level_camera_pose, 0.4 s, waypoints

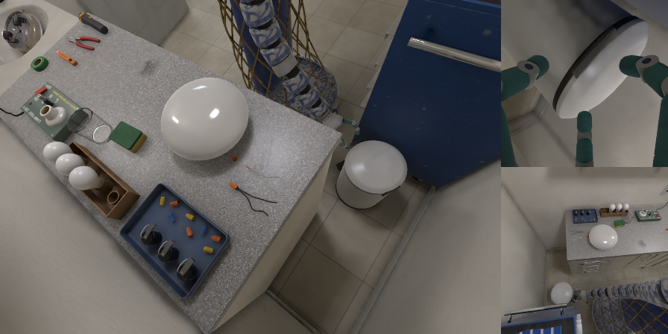R 238 1031 513, 62 61 -50, 47 -80 -38, 77, tips 0 -47 147, 40 23 147, -40 23 147. Camera 1414, -19 91 37, 98 21 0
R560758378562561450547420462077t500500500i500500500m500500500

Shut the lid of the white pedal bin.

R549750370550579465565439454115t500481500i517510500m483510500
